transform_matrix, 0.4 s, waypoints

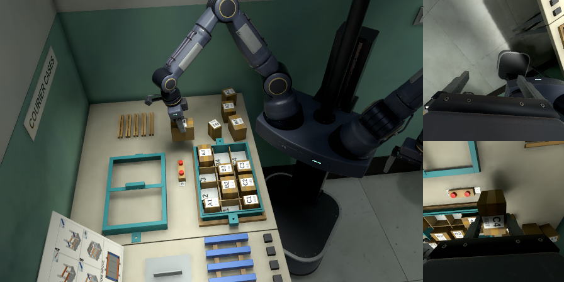R 356 -440 162, -13 16 -98, -77 -64 0, 53. L 288 332 311, 0 0 -100, 0 -100 0, 110. Base. Camera 1108 196 1135, -56 -37 -74, -55 84 0
right matrix: 0.628 -0.768 -0.129 0.356 -0.751 -0.641 0.159 -0.440 -0.205 -0.003 -0.979 0.162; gripper: 0.053
left matrix: 1.000 0.000 -0.002 0.288 0.000 -1.000 0.002 0.332 -0.002 -0.002 -1.000 0.311; gripper: 0.110
base: 0.000 0.000 0.000

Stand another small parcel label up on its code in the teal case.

right matrix: 0.932 -0.303 -0.199 0.331 -0.295 -0.953 0.066 -0.366 -0.209 -0.002 -0.978 0.163; gripper: 0.049
left matrix: 1.000 0.000 -0.001 0.288 0.000 -1.000 0.002 0.332 -0.001 -0.002 -1.000 0.311
